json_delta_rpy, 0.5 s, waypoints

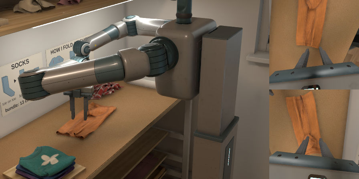R 596 -12 112, 0 0 -100, 98 -19 0, 46. L 474 191 111, 8 -4 -100, -91 -42 -6, 46. Base. Camera -554 1451 892, 47 -80 -37, -87 -50 -1

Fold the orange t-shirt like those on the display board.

{"right": {"position": {"x": 4.2, "y": 84.0, "z": -0.7}, "rotation": {"roll": -0.7, "pitch": -0.5, "yaw": -32.3}}, "left": {"position": {"x": -12.9, "y": -6.6, "z": -0.2}, "rotation": {"roll": -9.3, "pitch": -4.9, "yaw": 33.7}}, "base": {"forward": 0.0, "left": -0.2, "turn_left": 0.0}}
